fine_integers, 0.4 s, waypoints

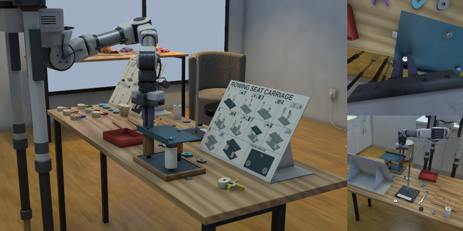R 448 -329 141, 1 1 -100, 42 -91 0, 12. Base. Camera -299 -1731 539, 51 83 -23, 85 -52 0
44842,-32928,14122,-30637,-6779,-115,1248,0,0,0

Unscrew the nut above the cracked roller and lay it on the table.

44703,-32874,14120,-30309,-8108,-113,2748,4,-6,-2
